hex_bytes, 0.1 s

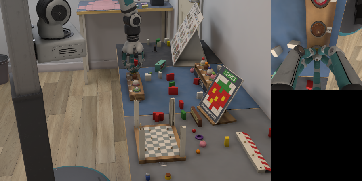R -28 688 1750, 0 100 0, -69 0 72, 21, tips 0 -18 146, 17 -6 147, 11 16 147, -11 15 147, -17 -6 146. Base. Camera 756, -1 42 91, 100 3 0

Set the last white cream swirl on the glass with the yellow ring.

801806834800800800F7080080080080F7FA808800800800800800800800800800800800800
